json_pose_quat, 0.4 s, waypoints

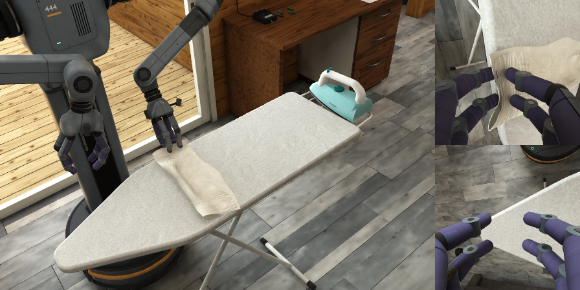R 494 -188 1074, -3 -26 -97, 10 96 -26, 44, tips 22 -31 176, 22 32 176, -22 32 176, -22 -32 176. L 415 147 903, 58 -6 -81, 81 -9 58, 10, tips 22 5 176, 22 -24 176, -22 -19 177, -22 13 176. Camera 1505 -376 1865, -65 42 -63, 60 80 -8
{"right": {"position": [0.494, -0.188, 1.074], "rotation": [0.006, -0.054, -0.990, 0.132], "gripper": 0.044, "thumb": [0.022, -0.031, 0.176], "index": [0.022, 0.032, 0.176], "middle": [-0.022, 0.032, 0.176], "ring": [-0.022, -0.032, 0.176]}, "left": {"position": [0.415, 0.147, 0.903], "rotation": [0.226, 0.709, 0.635, 0.207], "gripper": 0.010, "thumb": [0.022, 0.005, 0.176], "index": [0.022, -0.024, 0.176], "middle": [-0.022, -0.019, 0.177], "ring": [-0.022, 0.013, 0.176]}}

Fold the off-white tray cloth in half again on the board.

{"right": {"thumb": [0.023, -0.032, 0.176], "index": [0.022, 0.033, 0.175], "middle": [-0.022, 0.031, 0.176], "ring": [-0.022, -0.032, 0.175]}, "left": {"position": [0.423, 0.146, 0.921], "rotation": [0.228, 0.708, 0.635, 0.209], "gripper": 0.006, "thumb": [0.022, 0.001, 0.176], "middle": [-0.022, -0.017, 0.177], "ring": [-0.022, 0.003, 0.176]}}
